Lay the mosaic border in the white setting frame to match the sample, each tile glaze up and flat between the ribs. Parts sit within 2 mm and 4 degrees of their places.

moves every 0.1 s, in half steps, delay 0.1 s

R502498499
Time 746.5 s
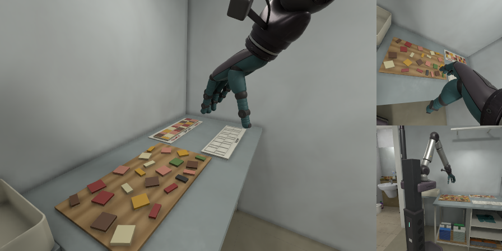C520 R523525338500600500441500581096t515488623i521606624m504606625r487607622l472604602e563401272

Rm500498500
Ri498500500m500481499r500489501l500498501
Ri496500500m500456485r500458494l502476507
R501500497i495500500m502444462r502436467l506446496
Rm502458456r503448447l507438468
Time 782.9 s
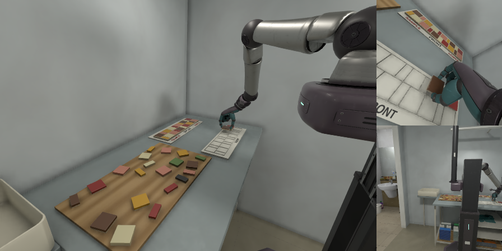C520 R564590495500600499411500546027t515518624i515574625m506545563r490542556l478542551e567471433

R510514511502502499500
hold
hold
R501498497
hold
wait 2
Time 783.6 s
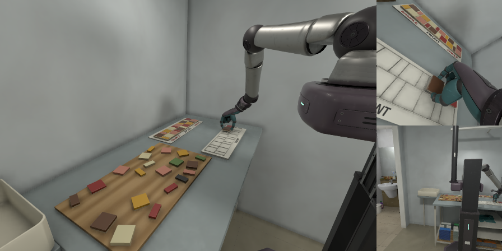C520 R566592498500600500412500547027t516518624i515574625m506545563r490543556l478542551e569475434

hold
R498498494
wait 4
R501502497
R503508497500498500500
R503510497
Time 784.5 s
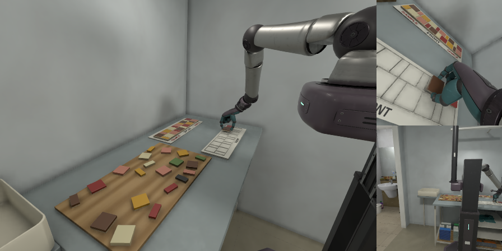C520 R565593497500600500412500547027t516518624i515574625m506545563r490543556l478542551e569475434

R501508497
R501504497
R501502497
R501500497
hold
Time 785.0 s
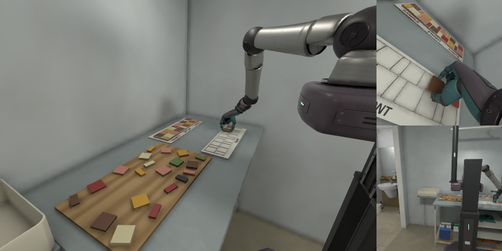C520 R566595497500600500412500547027t516518624i515574625m506545563r490543556l478542551e569477435

Rt500512498
hold
hold
R501500497t500506499i500494499
R501502497t501500500i500499500
Rt500498500i500502500
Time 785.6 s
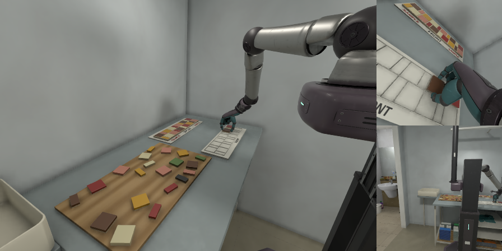C520 R566595497500600500412500547027t515518624i515574625m506545563r490543556l478542551e569477435

Rt500496500i500504500
R501496497t500492500i500509500m500499503r500499502l500499501
R501492497i500509500m500499507r500500504l500498505
R499480496t500496500i500506500m500499508r500498506l500499504
R492468490i500501500m500499507r500499503l501498504
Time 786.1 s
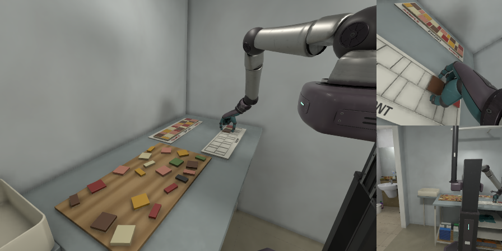C520 R566595497500600500412500547038t515510624i515582625m506544566r490542558l478540552e569477435

R473458469500502500500t500501500m500500505r500500502l501499504
R450454445500504500500r500500502l501499504
R427458423500506500500l500501503e435434456
R416466410500506500500r500500502l500500502
R409474401500506500500r500500502l500500501
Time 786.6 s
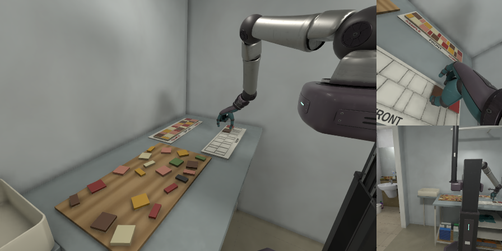C520 R558587489500600500413500549039t515510624i515584625m506543574r490541563l479539558e562466430

R408480399500506500500
R408484399500506500500r500499501
R409488401498506501500m500500501r500499501
R409490401498506501500e440466431
R409492401499506498500e435474424
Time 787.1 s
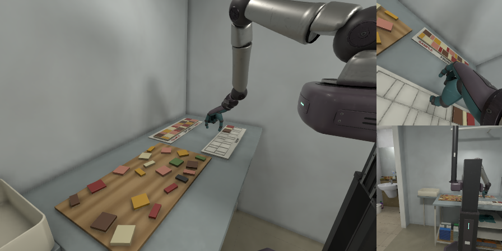C520 R537582468499600500415499553039t515510624i515584625m506543574r490541565l479539559e548454416

R407494400500506500500e435478418
R407496400500506500500e439484415
R409496401500506500500e442488412
R409498401500506500500e444492407
R409500401500508500500e447496402
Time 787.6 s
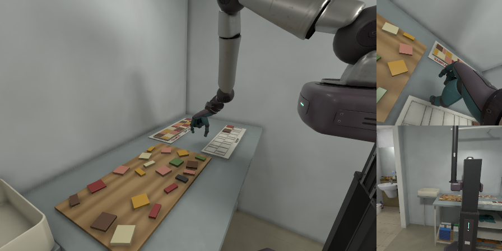C520 R516581446500600500418500557039t515510624i515584625m506543575r490540566l479539559e534449398

R407500402500508500500e451500396
R407502402500506500500e455504393
R407504402500506500500e460510389
R409506401500506500500
R409506401500506500500
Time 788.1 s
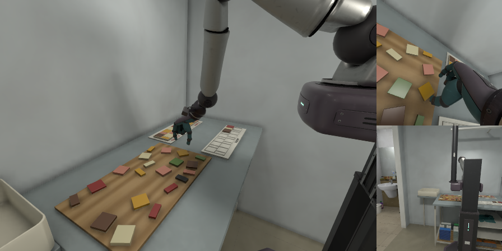C520 R495582423500600500421500561039t515510624i515584625m506543575r490540566l479539559e524449375

R410508403500506500500
R410510403500506500500
R410514403500508500500
R413516406
R422520416501506502500
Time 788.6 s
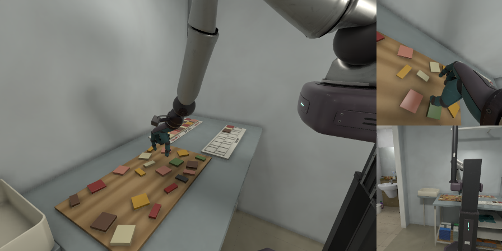C520 R474584401500600500424500565039t515510624i515584625m506543575r490540566l479539559e519455350

R435522429501506502500
R451524446
R467524462
R483522480
R493516492
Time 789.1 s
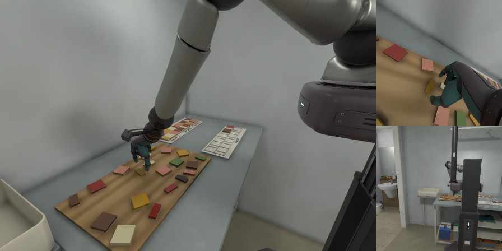C520 R460589386500600500427500568039t515510624i515584625m506543575r490540566l479539559e518466334

R500508500
hold
hold
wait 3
R503498503
hold
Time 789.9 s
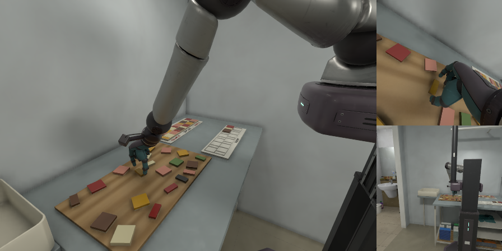C520 R459592385500600500427500568039t515510624i515584625m506543575r490540566l479539559e518468332

R505498503
hold
hold
hold
R503512501t500505500i500495500
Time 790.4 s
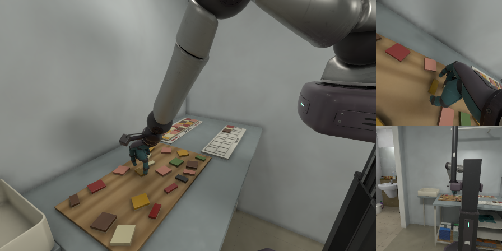C520 R459592385500600500427500568039t515510624i515584625m506543575r490540566l479539559e518468333

R503524501500502500500
R503526501i500495500
Rt500504500i500495500
Ri500495500
Rt500503500i500495500
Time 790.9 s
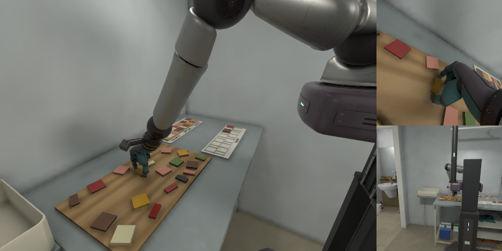C520 R459596385500600500427500569030t515516624i515577626m506543575r490540566l479539559e517472332

Rt500504500i500495500
Rt500502500i500497500
Rt500507499i501493499m500500498r500500499l500500499
Rt500511499i501489498m500500497r500500497l501500497
Ri501489498m500500497
R503496501t501513498i501487497m500500497r500500497
R505484503m500500497r500500497l501500497
R511470507m500500497
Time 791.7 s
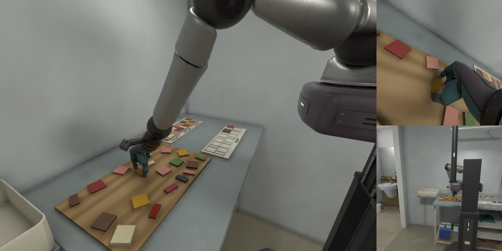C520 R459596385500600500427500569026t515518625i515574625m506544571r491540563l479539557e517472332

R530456528500498500500i502488498m500500497r500500497
R555452554500496500500m500500497r499500497l500500498
R578456578500494500500
R590466591500492500500m500500497r500501498l500501498e505438599
R596474595498492501500e508448609
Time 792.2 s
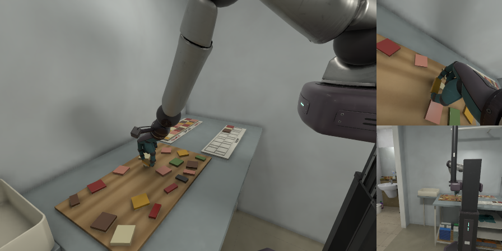C520 R467587393500600500426500567026t515518624i516574625m506544567r490540558l479539553e518461341

R596480595498492501500e512460616
R599484596498494501500m500501498r499501499l500501499
R599488596500494500500
R599490596500494500500
R599492596500492500500r500501499l500501499
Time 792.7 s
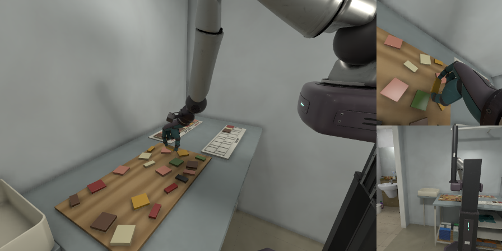C520 R488583415500600500422500563026t515518624i516574625m506544563r490542557l479541551e521451365

R599494596500492500500
R599496598500494500500e544498610
R599498598498494501500e549502604
R599500598498494501500
R599502596500492500500
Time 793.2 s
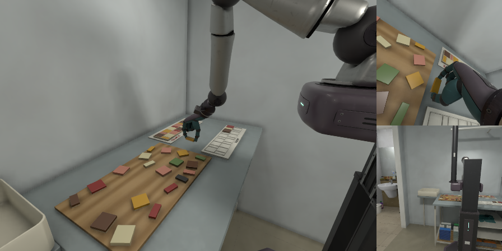C520 R510582437500600500419500559027t515518624i516574625m506545563r490542556l478542551e530450390

R599504596500492500500
R597504597500494500500
R599504596500494500500
R599506596500494500500e560530573
R598510594500492500500
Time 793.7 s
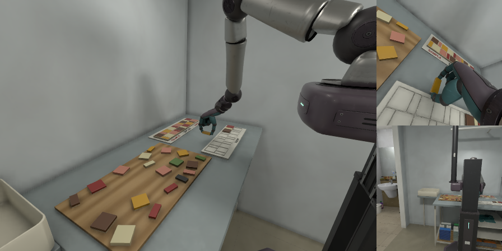C520 R531583459500600500416500554027t515518624i516574625m506545563r490542556l478542551e543453411

R596514595500494500500
R595516591500494500500
R586520584500494500500
R574520573
R556522555502496499500
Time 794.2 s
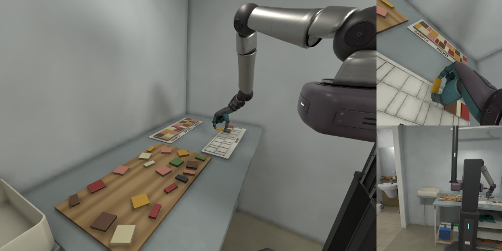C520 R552587480500600499413500549027t515518624i516574625m506545563r490542556l478542551e557462426

R542522539
R526520521
R512516511t502512498r500501500
hold
hold
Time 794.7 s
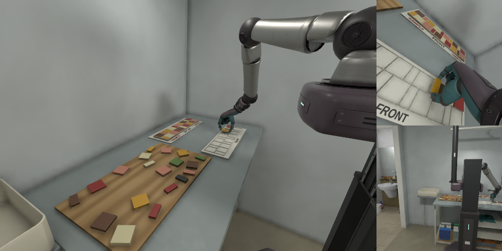C520 R561592489500600500412500548027t515518624i516574625m506545563r490542556l478542551e564470431

hold
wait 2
R501498496
R498498494
hold
hold
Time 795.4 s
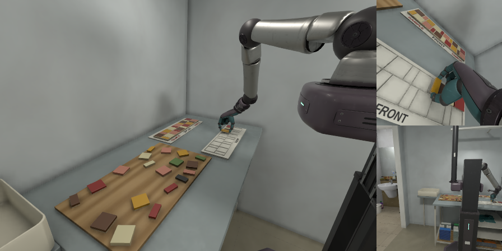C520 R561592489500600500412500548027t516518624i516574625m506545563r490543556l478542551e564471431

hold
R501504497500498500500
R503510497
R503512497
R501508497
R500504500
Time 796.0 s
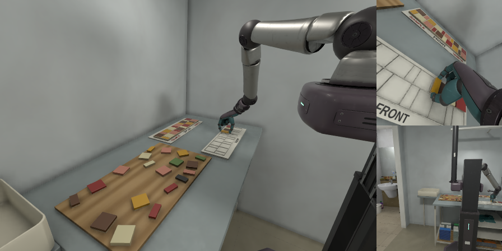C520 R561594489500600500412500547027t516518624i516574625m506545563r490543556l478542551e564472432

hold
hold
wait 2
R501500497t500506499i500494499
R501502497t500501500i500499500
Rt500498500i500502500
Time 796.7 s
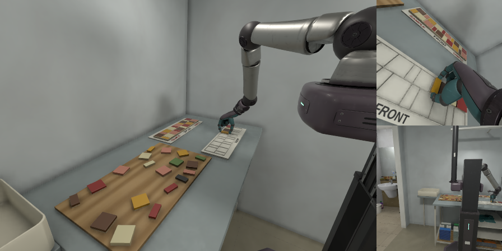C520 R561595489500600500412500547027t516517624i515574625m506545563r490543556l478542551e564473432

Rt500496500i500504500
R501498497t500492500i500509500m500499503r500499502l500499501
R501494497m500500506r500500504l500498505
R501482496t499496500m500500506r500499504l500499504
R495468491m500500506r500497504l501498504
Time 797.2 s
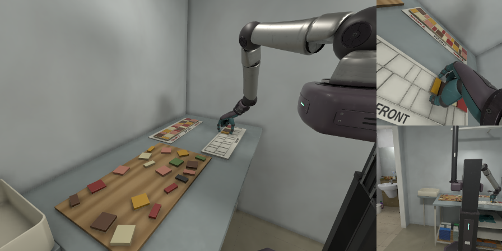C520 R561595489500600500412500547039t516510624i515583625m506544567r490543559l478540553e564473432

R477454469500502500500m500499505r500498504l501499504
R456450443500504500500t500501500m500499504r500499505l501499504
R435454418500506500500m500500503l500501503
R424464403500506500500l500500501e440436444
R420472396500506500500r500500501l500500501e438444438
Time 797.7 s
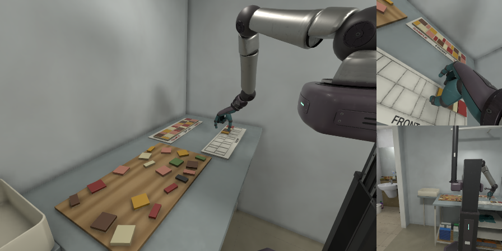C520 R553585479500600500413500550039t515510624i515584625m506543574r490540565l479539559e558462427

R419480394498506501500e439452436
R419484394498506501500
R417490392500506500500
R417492392500508500500
R417494392500508500500
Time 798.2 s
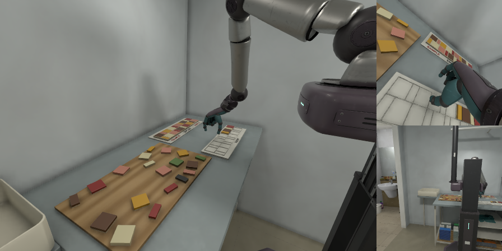C520 R534582455500600500416500554039t515510624i515584625m506544574r490540566l479539560e545451412

R419496394500506500500e437484411
R417498394500506500500e437490403
R417500394500506500500e439496396
R417502394500508500500
R419504394500506500500
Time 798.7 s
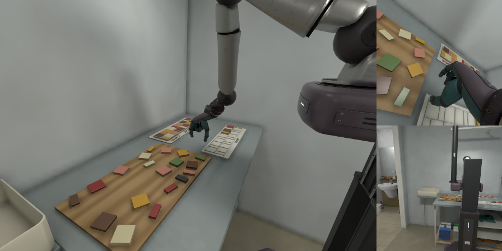C520 R515581431500600500419500558039t515510624i515584625m506544574r490540566l479539560e531448392

R417506394500506500500
R417508394500506500500
R417512394500508500500
R420516396500508500500
R423518399500506500500e480530374
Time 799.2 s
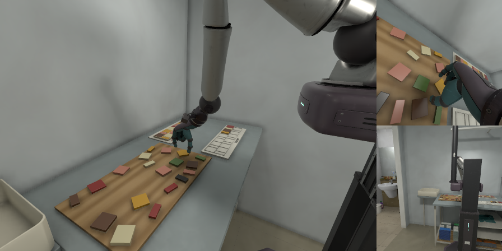C520 R496583408500600500422500563039t515510624i515584625m506544574r490540566l479539560e522448367

R431522411500506500500
R442524424
R457526447501504502500
R471526463
R487522481
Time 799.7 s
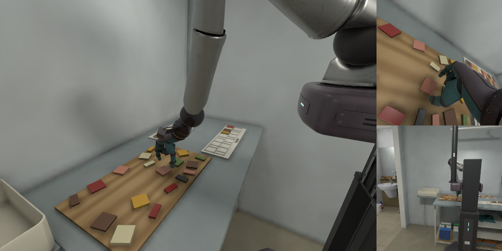C520 R482589390500600500425500566039t515510624i515584625m506544574r490540566l479539560e519456343

R496516493
R500508500500500500500
hold
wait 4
R505500503
hold
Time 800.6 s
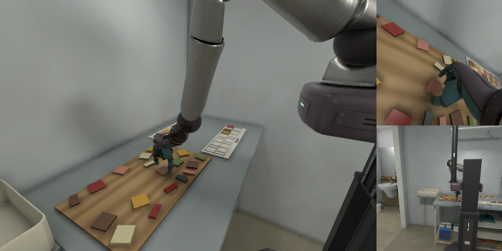C520 R481592388500600500425500566039t515510624i515584625m506544574r490540566l479539560e518460340

hold
hold
R504512501t500504500i500495500
R504524501
R504524501t500504500i500495500
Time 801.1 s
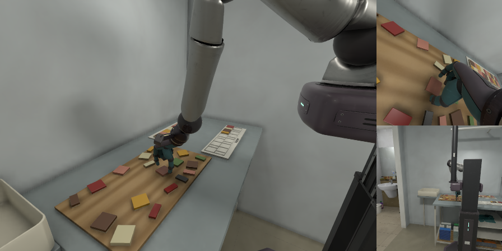C520 R482593389500600500425500566036t515512624i515582625m506544574r490540566l479539560e518461340

R503512501t500504500i500495500
Ri500495500
Rt500504500i500495500
Rt500504500i500495500
Rt499500500i500499500
Rt500504499i500495499m500500499l500500499
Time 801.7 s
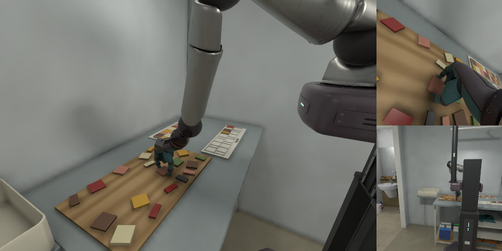C520 R482596389500600500425500566028t515516625i515575626m506544574r490540566l479539560e517464340

Rt500509499i501490498m500500497r500500497l501500498
Rt501512498i501488498l501500497
R503496501m500500497r500500497
R503484503t501513498i501488498m500500497r500500497l501500497
R507468508m500500497r500500497
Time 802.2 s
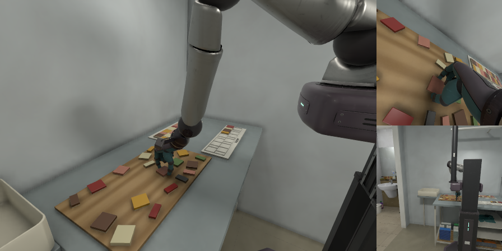C520 R482596389500600500425500566026t515517624i515574625m506544571r490540563l479539557e517464340

R526454529500498500500m500500497l500500498
R548448556500496500500m500500497r500500497l500500498
R569454583500494500500
R580464596498494501500m500500497r500501497l500501498e515456617
R586474603498492501500
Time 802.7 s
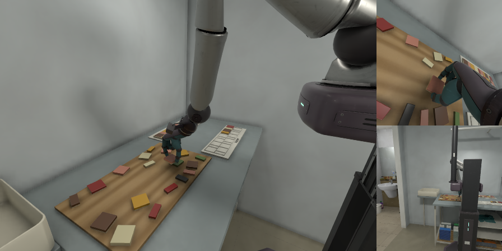C520 R490586399500600500423500564026t515517624i515573625m507544566r491540559l479539553e519454351

R588480604498492501500
R588484604500492500500m500501498r499501499l500501499
R589488606500492500500
R589492606500492500500
R589494606500492500500r500501499l500501499e548502610
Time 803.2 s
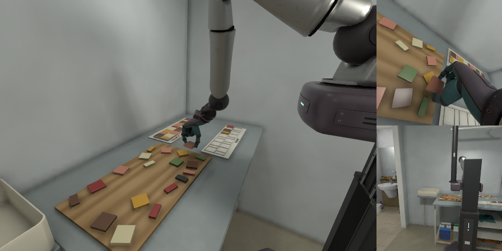C520 R509583423500600500420500559027t515517624i515573625m507545563r490542557l478541552e525448379

R589498606500494500500e550508603
R589500606500494500500e556512600
R591502605500494500500e561516598
R589504606500492500500e563520591
R588508604500492500500e563526585
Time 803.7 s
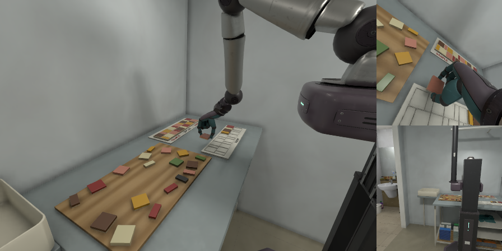C520 R529583447500600500416500555027t515517624i515573625m507545563r490542556l478542551e537450402

R588510604500492500500e563532578
R588514602501492502500e562540574
R585516601501494502500e560546567
R577520589500494500500
R565522576500494500500
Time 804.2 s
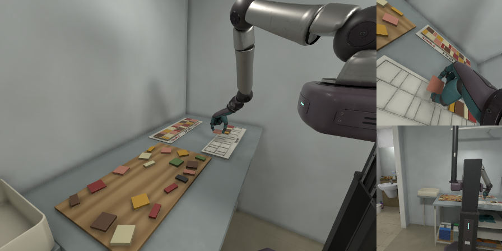C520 R548586470500600500413500550027t515517624i515573625m507545563r490542556l478542551e551457420

R550524555
R534524539
R519520521
R509514510
hold
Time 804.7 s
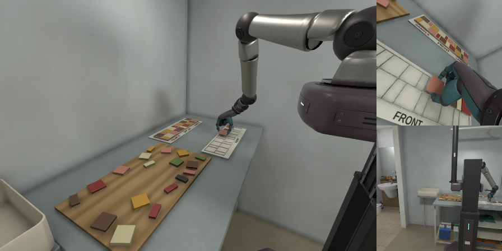C520 R557591481500600500412500548027t515517624i515573625m507545563r490542556l478542551e559467428

R502502499
hold
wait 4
R498498494t500512498r500501500
hold
hold
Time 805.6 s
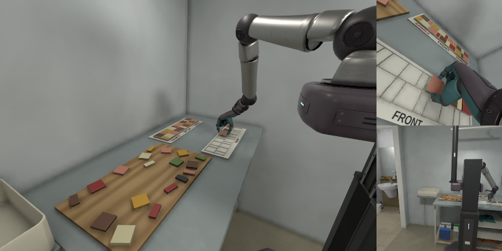C520 R557592481500600500412500548027t515517624i515573625m507545563r490542556l478542551e559468429

hold
hold
R501504497500498500500
R501510497
R501512497500498500500
R499508498500498500500
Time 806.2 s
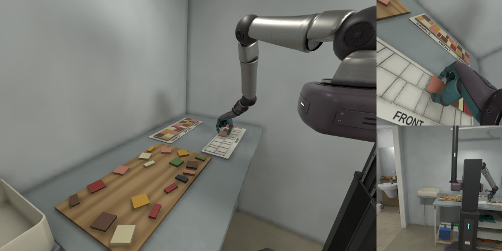C520 R557593481500600500412500547027t515518624i515574625m507545563r490543556l478542551e559468429

R499504498
R501502497
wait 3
R502500499t500506499i501494499
R502502499t500499500i500499500
Rt500498500i500502500
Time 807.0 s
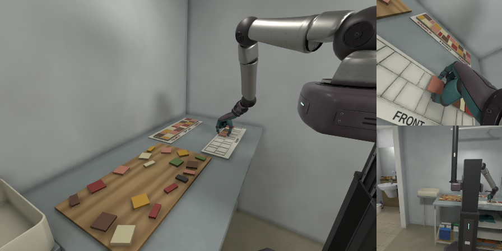C520 R557595481500600500411500546027t515517624i515574625m507545563r490543556l478542551e560470429

Rt500496500i500504500
Rt500491500i500509500m500499503r500499502l500499501
R501498497t500490500i500509500m500500506r500500504l501498505
R501486497t500490500i500506500m500500506r500499504l500499504
R497470490500498500500t500493500i500501500m500500506r500497504l501498504
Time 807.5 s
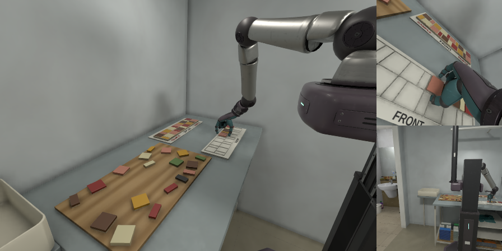C520 R557595481500600499411500546040t515509624i515584626m507544567r490543559l478540553e560470429

R484456470501490502500t500501500m500499505r500497504l500499504
R468452441500480500500t500504500m500499504r500499505l501499504
R453456414500472500500m500500503l500501503
R444464398500468500500r500500502l500500502
R439472389500466500500r500500501l500500501
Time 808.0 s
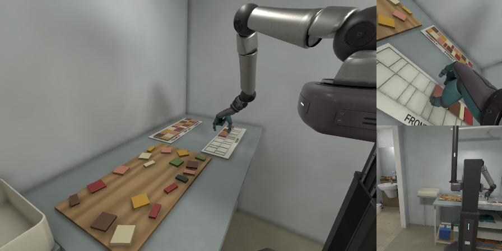C520 R551586470500600500406500535040t515509624i515584626m506544574r490540565l479539559e556461425

R438480388500464500500
R438484386500464500500
R438488386498464501500
R438490386498464501500e456478447
R438494386498464501500e455482445
